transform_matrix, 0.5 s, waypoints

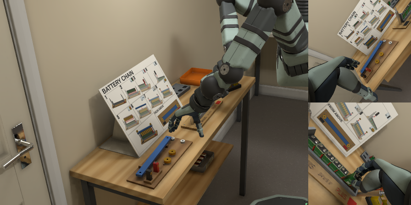R 418 -117 878, 1 -1 -100, 96 -28 2, 12, tips 13 26 104, 20 51 105, 5 52 105, -9 36 47. L 411 419 995, 0 0 -100, -94 34 0, 81, tips 13 10 103, 18 -89 104, 3 -89 105, -11 -90 102. Base. Camera 204 1479 1623, 26 -86 -43, -97 -25 -7
right matrix: 0.278 0.961 0.013 0.418 0.961 -0.277 -0.009 -0.117 -0.005 0.015 -1.000 0.878; gripper: 0.012; thumb: 0.013 0.026 0.104; index: 0.020 0.051 0.105; middle: 0.005 0.052 0.105; ring: -0.009 0.036 0.047
left matrix: -0.342 -0.940 -0.003 0.411 -0.940 0.342 0.003 0.419 -0.002 0.004 -1.000 0.995; gripper: 0.081; thumb: 0.013 0.010 0.103; index: 0.018 -0.089 0.104; middle: 0.003 -0.089 0.105; ring: -0.011 -0.090 0.102
base: 0.000 0.000 0.000

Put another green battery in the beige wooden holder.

right matrix: 0.308 0.951 0.021 0.420 0.951 -0.308 -0.010 -0.110 -0.003 0.023 -1.000 0.868; gripper: 0.000; thumb: 0.016 0.047 0.096; index: 0.019 0.041 0.101; middle: 0.005 0.042 0.101; ring: -0.009 0.035 0.047
left matrix: -0.341 -0.940 -0.006 0.411 -0.940 0.341 0.007 0.419 -0.005 0.008 -1.000 0.995
